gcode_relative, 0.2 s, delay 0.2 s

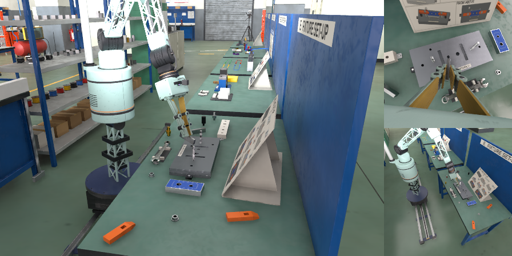R -198 -915 98, 0 -41 -91, -99 -10 4, 11. Base. Camera -1095 -1820 586, 67 65 -35, 69 -72 0

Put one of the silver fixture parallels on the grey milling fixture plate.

G91 G1 X-15.8 Y-22.4 Z-1.0 A-3.3 B-1.9 C7.0 S8.8
